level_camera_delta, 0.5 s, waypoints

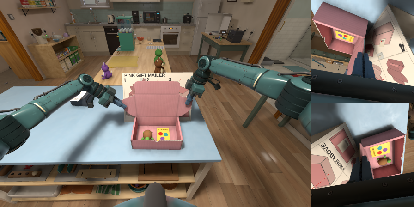R 165 394 500, -24 97 2, -10 -1 -100, 2. L -165 417 498, 70 70 9, -14 2 99, 2. Base. Head 0 39. Camera 584, 0 63 78, 100 0 0

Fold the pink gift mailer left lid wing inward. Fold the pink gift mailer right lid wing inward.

R493500479501556500498 L510500472498445502498 B500500500
